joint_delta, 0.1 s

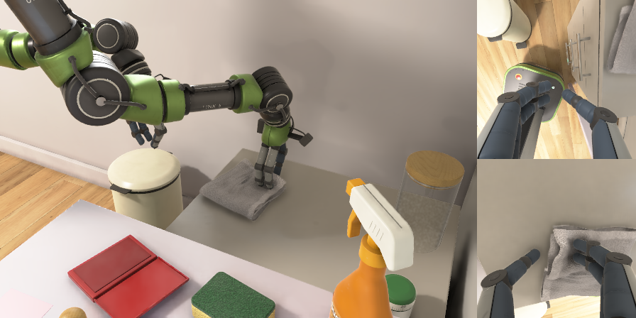R joints 8 15 70 20 -60 137, 573 -274 29, -15 -8 -99, -87 -47 17, 50, tips 0 -34 145, 12 33 146, -12 33 146. L joints -43 -4 105 22 -67 144, 356 -90 113, 0 0 -100, 24 -97 0, 16, tips 0 17 146, 12 -16 147, -12 -16 146. Torso joints 546. Camera 21 -938 639, 47 69 -55, 82 -57 0

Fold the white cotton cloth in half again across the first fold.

R500501499500501500501t500500500i500501500m500501500 L500500500500500500501t500500500i500500500m500500500
